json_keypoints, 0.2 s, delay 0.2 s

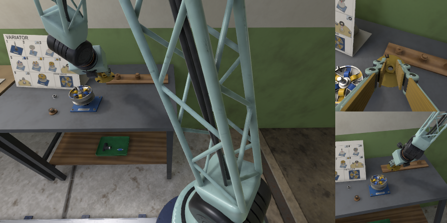R 785 35 167, 64 -29 -71, -40 -91 0, 27. Base. Camera 44 163 607, 55 -40 -74, -59 -81 0
{"arm": {"points": [707.7, 69.7, 252.1, 794.1, 56.7, 166.6, 775.2, 14.0, 166.7]}, "base": [0.0, 0.0, 0.000]}

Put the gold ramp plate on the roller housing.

{"arm": {"points": [707.5, 148.3, 262.9, 793.3, 152.0, 177.3, 787.6, 117.6, 177.2]}}
